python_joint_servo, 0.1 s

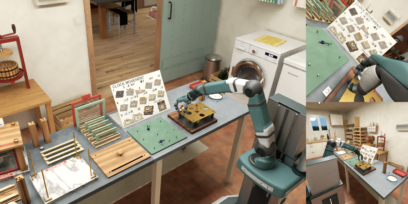R joints 81 19 101 23 0, 171 -576 112, 0 -1 -100, 16 -99 1, 34, tips 16 24 124, 21 70 125, 9 75 126. Torso joints 471. Base. Camera 1306 596 1186, -51 -67 -53, -81 59 3
arm.servo_j([1.411, 0.331, 1.761, 0.397, 0.002])
arm.gripper.move(0.034)
arm.move_thumb(0.016, 0.024, 0.124)
arm.move_index(0.021, 0.070, 0.125)
arm.move_middle(0.009, 0.075, 0.126)
torso.move(0.471)
base.move(0.000, 0.000, 0.000)

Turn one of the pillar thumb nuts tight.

arm.servo_j([1.479, 0.348, 1.738, 0.409, -0.005])
arm.gripper.move(0.032)
arm.move_thumb(0.016, 0.023, 0.124)
arm.move_middle(0.004, 0.069, 0.125)
base.move(0.000, 0.000, -0.001)
